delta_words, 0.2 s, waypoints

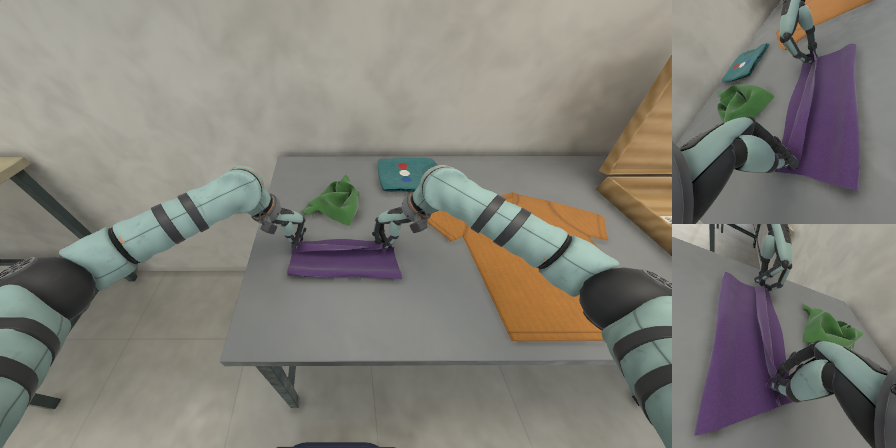R 123 478 383, 0 97 -26, -72 18 67, 0, tips 16 40 103, 19 52 104, 3 40 105. L -101 478 382, 0 97 -25, -68 -18 -71, 0, tips 9 -45 102, 17 -34 102, 3 -53 105. Base. Head 0 35. Camera 506, 0 73 69, 100 0 0

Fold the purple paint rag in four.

R down 2t501525485i498487495m501489493 L down 2t507477486i497515491m501509496 B500500500 E501500
